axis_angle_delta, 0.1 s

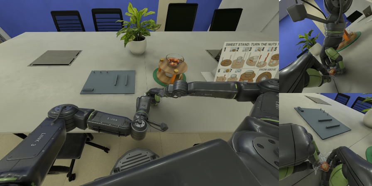R 408 -182 -4, -11 33 -94, 95 32 0, 12, tips 17 28 106, 18 66 107, 6 44 73, -10 41 63, -22 40 57. L 384 -153 27, 49 -25 -83, -75 36 -55, 0, tips 14 -41 126, 16 -54 126, 6 -45 63, -10 -43 56, -22 -42 51. Base. Head -16 50. Camera 95 -23 506, 61 -17 -77, -27 -96 0

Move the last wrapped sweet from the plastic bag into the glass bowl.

right position: 0.0 0.0 -0.1; rotation: 0.52 0.80 0.29 0.1; gripper: 1.4; thumb: -0.1 -0.2 0.0; index: -0.1 0.2 0.1; middle: 0.0 0.0 0.1; ring: 0.0 0.0 0.2; little: 0.0 0.1 0.1
left position: 0.0 0.0 0.0; thumb: 0.3 -2.8 -1.1; index: 0.5 2.8 -1.3; middle: 0.0 0.0 0.0; ring: 0.0 0.0 0.0; little: 0.0 0.0 0.0
base: 0.0 0.0 0.0
